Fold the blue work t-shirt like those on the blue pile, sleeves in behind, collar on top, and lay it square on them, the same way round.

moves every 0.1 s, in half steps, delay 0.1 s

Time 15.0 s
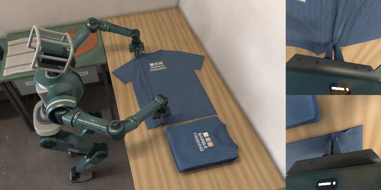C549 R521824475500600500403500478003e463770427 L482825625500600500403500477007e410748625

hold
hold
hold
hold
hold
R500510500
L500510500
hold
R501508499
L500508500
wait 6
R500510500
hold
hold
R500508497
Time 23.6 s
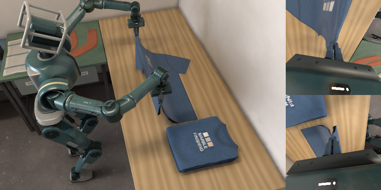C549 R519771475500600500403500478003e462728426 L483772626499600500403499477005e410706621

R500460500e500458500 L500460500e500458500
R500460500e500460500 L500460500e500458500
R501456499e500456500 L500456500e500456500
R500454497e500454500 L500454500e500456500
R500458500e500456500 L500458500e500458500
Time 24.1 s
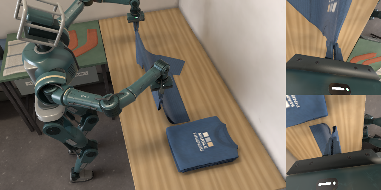C549 R519760475500600500403500478003e462716426 L483761626499600500403499477005e410695621

R500458500e500458500 L500458500e500458500
R500458500e500460500 L500460500e500458500
R500458500e500458500 L500456500e500456500
R499462499e500458500 L500460500e499458501
R499470499e500462500 L500470500e500462503
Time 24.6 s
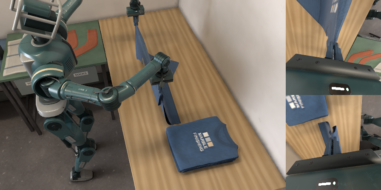C549 R519749475500600500403500478003e462705426 L483750626499600500403499477005e410683621

R500480500e500474500 L499480501e500474503
R500488500 L499490501e500486500
Le500498500
hold
R500498500
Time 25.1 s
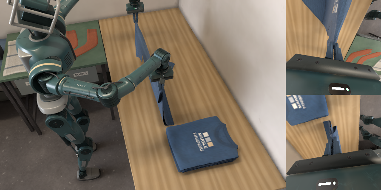C549 R519744474500600500403500477003e462699426 L483746626499600500403499477005e410678621

hold
hold
L500498500
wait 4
R500498500 L500498500
R494492497501498501500 L493490499
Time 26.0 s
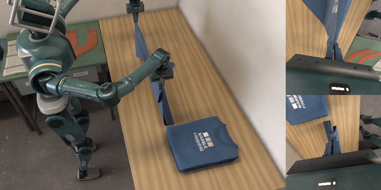C549 R519744475500600500403500478003e462699426 L483745626499600500403499477005e410678621

R487484496 L486482498501500499500
R479476494 L477476498
R474472492 L473472497
R471468492 L470468497
R467464494 L467464494
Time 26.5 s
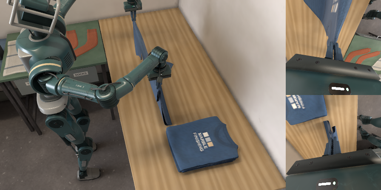C549 R515740473500600500403500477003e460698423 L479741625500600500403500477005e405675623

R463460493 L463460493
R462456491 L460456493
R457452490 L456454491
R456452489e479472475 L454454490
R454450490e475466474 L452450490
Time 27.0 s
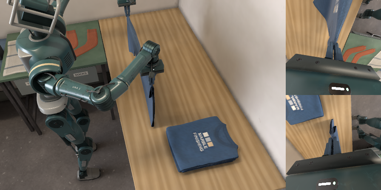C549 R504728471500600500403500477003e456693416 L469729623501600500403501477005e392668627

R453448489e474460478 L452448490
R452448490e471458478 L450448492
R450446489e468456478 L449448490
R449448490e468460478 L447448489
R449448487e467462480 L447450489
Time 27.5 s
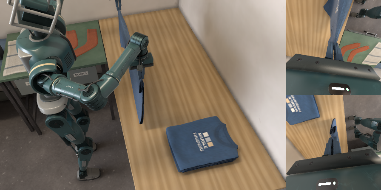C549 R493716468500600500403500477003e450684411 L457717620501600500403501477005e382665629

R446450487500500500500e464462480 L444452489
R443454488e463470478 L442454489
R440456488e460470479 L439456489
R439460486e461474480 L437460488
R436464486 L436466486
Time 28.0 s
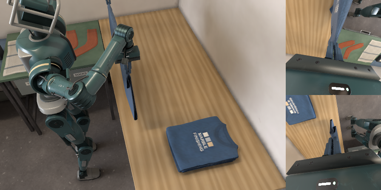C549 R478703465500600500403500477003e440675405 L442704617501600500403501477005e370664631

R434474485 L433474486
R439486486 L437488488501500501500e453510506
R446500487 L444502489e455510504
R454518490 L454518490e463520510
R466532493 L467532494e475530515
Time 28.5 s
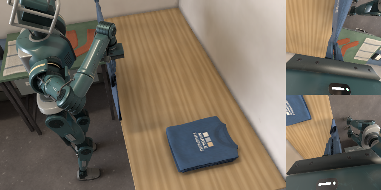C549 R462698461500600500403500477003e433675399 L426699613501600500403501477005e357667633

R481538496 L480538498
R491538497 L492538500
R497532500 L497532500
R500524500 L500524500
R501514499 L501514501
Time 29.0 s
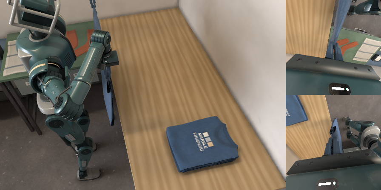C549 R457707460500600500403500477003e430680395 L421708612500600500403500477005e353674636

hold
R500500500 L500500500
hold
hold
hold
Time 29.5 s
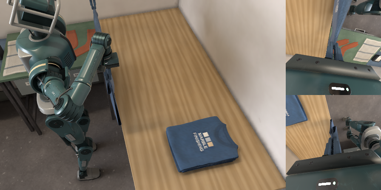C549 R457709460500600500403500477003e430681394 L421710612500600500403500477005e353675637

hold
hold
hold
hold
hold
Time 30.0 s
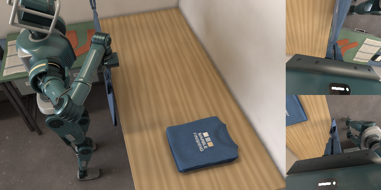C549 R457709460500600500403500477003e430681394 L421710612500600500403500477005e353675637

hold
hold
hold
hold
hold
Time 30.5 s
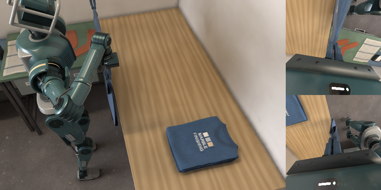C549 R457709460500600500403500477003e430681394 L421710612500600500403500477005e353675637

hold
hold
hold
hold
hold
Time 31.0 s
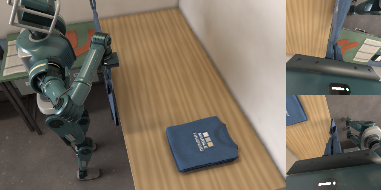C549 R457709460500600500403500477003e430681394 L421710612500600500403500477005e353675637

hold
hold
hold
hold
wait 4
R510506504 L511506502
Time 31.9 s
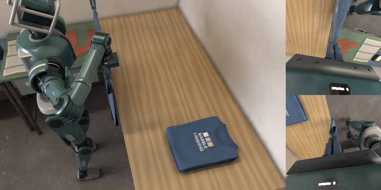C549 R457709460500600500403500477003e430681394 L421710612500600500403500477005e353675637

R521512506 L523512505
R531516508501502499500 L531516508
R536518509501502499500 L536518506
R538520509 L540520507
R544522509e515494514 L544522509
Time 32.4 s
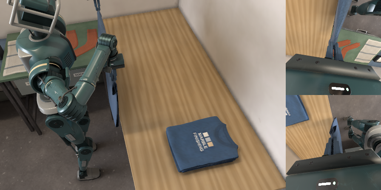C549 R463712462500600500403500478003e433681396 L428714613500600500403500477005e357672636

R550524508 L550524511
R551526510 L550526511
R551532510 L553530511
R553534511 L556532511
R556536511 L556536511
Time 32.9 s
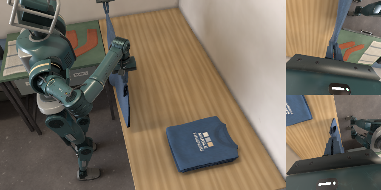C549 R476720464500600501403500478003e438681400 L441721616500600500403500477005e367668634

R556538511 L556538511
R556540511 L557538512499500499500
R557540512e526500528 L558538511
R556540511 L556538511
R553538511 L556540511
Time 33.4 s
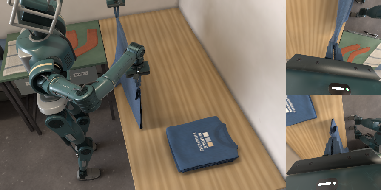C549 R491730468500600501403500478003e445682407 L456732619500600500403500477005e381667631

R553538511 L554538513
R556536511 L556536511
R551534510 L551534510
R548534510 L548532510
R546530510499500499500 L546530510
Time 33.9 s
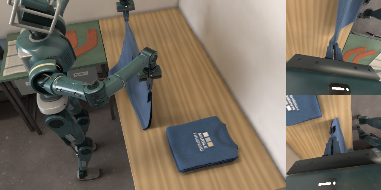C549 R506741472500600501403500478003e454685417 L471742623500600500403500477005e398672626

R544528509 L544528509
R540524507 L540526507
R534522507 L536522506
R529518508 L530518506
R523516505 L524514506
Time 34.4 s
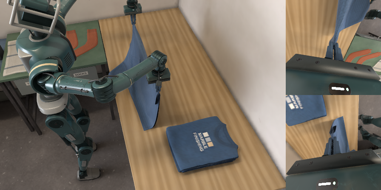C549 R516747474500600500403500478003e458688423 L480748625500600500403500477005e406676623

R513508501 L513508504
hold
hold
R500498500
L500500500
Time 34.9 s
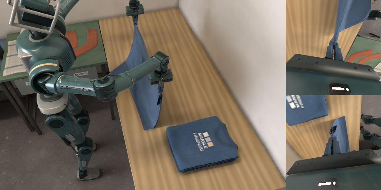C549 R518748474500600500403500478003e460690426 L482750626500600500403500477005e409678622

hold
hold
hold
hold
hold
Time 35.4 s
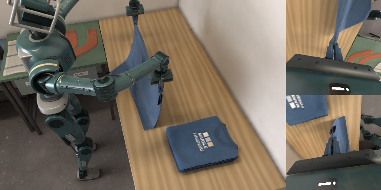C549 R518748474500600500403500478003e460689426 L483750626500600500403500477005e409678622

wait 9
R497500497 L497498500 B501500500
R493500496 L493498499 B503500500
R489500495 L487500496 B506501500
R483500495 L483500495 B509502500
R479500494 L479502494 B512502500
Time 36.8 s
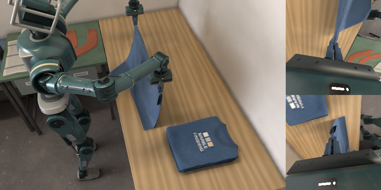C549 R518748474500600500403500478003e460689425 L482750625500600500403500477005e409677623

R476500491 L474500492 B513502500
R474500489e487490479 L471500490 B515502499
R473500488 L471500490 B515502499
R471498490 L471500490 B515502500
R471500490 L471500490 B515502500
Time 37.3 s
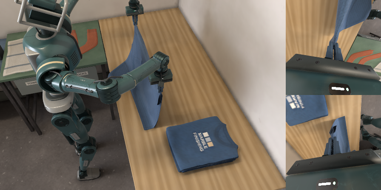C549 R518748474500600500402500478003e464688422 L483750626500600500403500477005e410675629

R473498491 L473498491 B514502500
R476500491 L476500494 B513502500
R480500492 L479500494 B511502500
R483500495 L481498493 B509502499
R489500495 L487498496 B506501499
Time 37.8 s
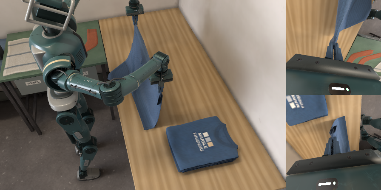C549 R518748474500600500402500478003e467688419 L483750626500600500403500477005e411673634

R493498496 L491500497 B504501500
hold
R497500500
R496500499500498500500 L497500500 B501500500
R494500497 L494498497 B503500500
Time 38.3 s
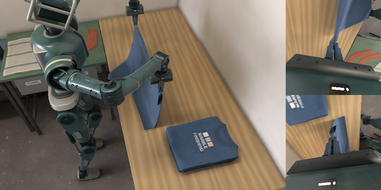C549 R518748474500600500403500478003e468688418 L482750626500600500403500477005e411673635

R494500497 L494500497 B504500500
R494500497 L491500497 B505501500
R490500496 L489500498 B505501500
R487498496 L487500496 B506501500
R486500495 L486500495 B507501500
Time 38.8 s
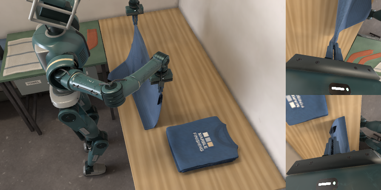C549 R518748474500600500403500477003e468688417 L482750626500600500403500477005e411673637

R487500493 L486498495 B508501500
R486500495 L484500496 B508501500
R484500493 L483500495 B509501499
R481500493 L481500493 B509502499
R483500492 L481500493 B510502500
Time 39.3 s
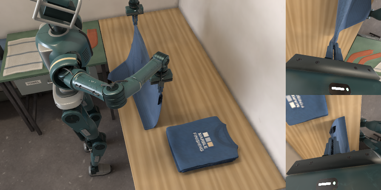C549 R518748474500600500403500477003e470689416 L483750626500600500403500478005e412672640

R480498492 L480500492 B510502500
R480498492 L479500494 B511501500
R480500492 L479500494 B511501500
R480500492 L479500494 B511502500
R479500494 L480500492 B511502500
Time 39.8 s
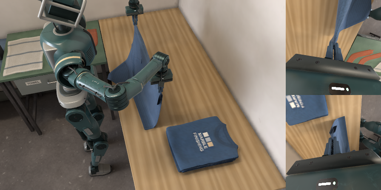C549 R518748474500600500403500477003e472690414 L482750626500600500403500478005e413672643

R479500494 L479500494 B511502500
R480500492 L479500494 B511502500
R481500491 L480498492 B511502499
R480498492 L480500492 B510501499
R481500493e487494490 L481500493 B510501500
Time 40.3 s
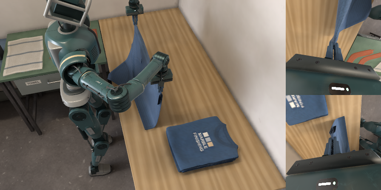C549 R518748474500600500403500477003e474691413 L483750626500600500402500478005e414672647

R483500492e487494490 L481500493 B509501500
R484500493e488502489 L481500493 B509502500
R483500495 L483500495 B508502500
R484500493 L486498495 B508501500
R486498495 L487500496 B507501500
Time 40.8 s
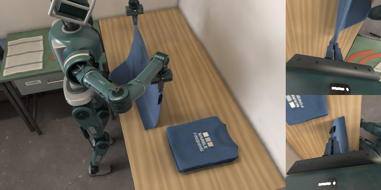C549 R518748474500600500403500477003e475691412 L482750626500600499402500478005e414673650

R489500495 L487500496 B507501500
R490500496 L489500498 B506501500
R491500497 L491500497 B505501500
R493500496 L493500496 B503500500
R494500497 L494498497 B502500500
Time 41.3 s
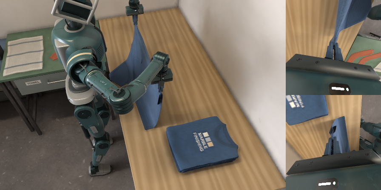C549 R518748475500600500403500477003e477692411 L483750626500600499402500478005e415673652

L496498499 B502500500
hold
R500500500
hold
hold
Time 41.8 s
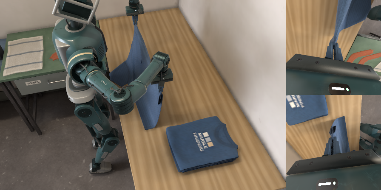C549 R518748474500600500403500477003e477692411 L483750626500600499402500478005e415673652

hold
hold
hold
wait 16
Re500504500 Le499504499
R500498500 L500498500
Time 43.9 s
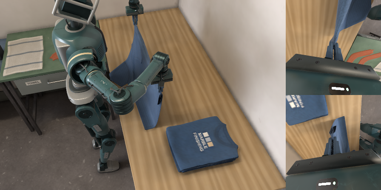C549 R518748474500600500403500477003e477692411 L483750626500600499402500478005e415673652

Re500510500 Le496512499
Re499514501 Le496516499
Re499518501 Le493520499
Re499518501 Le494518497
Re499520501 Le494520497
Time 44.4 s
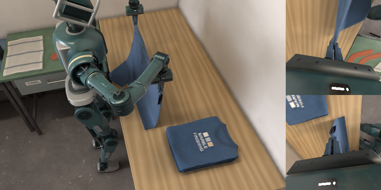C549 R518748474500600500403500477003e477695411 L483750626500600499402500478005e414677652

Re500522503 Le493522496
R500498500e500522503 Le493524496
Re500524503 Le493526496
Re500526503 L499498499e494528495
Re500528506 Le493528493
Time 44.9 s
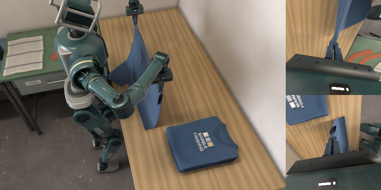C549 R518748474500600500403500477003e476701412 L483750626500600499402500478005e413683651

Re500528506 Le493530493
Re500528506 Le496532493
Re500528506 Le496530493
Re502528507 Le496530493
Re502528507 Le497530492
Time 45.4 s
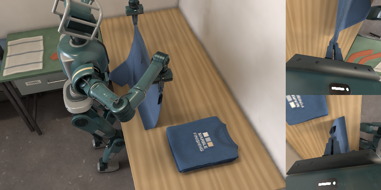C549 R518748474500600500403500477003e476708413 L483750626500600499402500478005e411691649

Re502526507 Le497530492
Re502526507 Le497528492
Re502524507 Le497526492
Re500524508 L499500499e498526490
Re502526510 Le498528490
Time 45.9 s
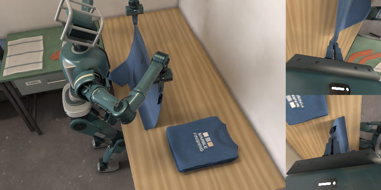C549 R518748474500600500403500477003e477715415 L483750626500600499403500478005e411698647

Re502526510 Le500530489
Re502526510 Le501528490
Re502524510 Le501528490
R500500500e500524511 Le502526489
Re500524511 Le501528487
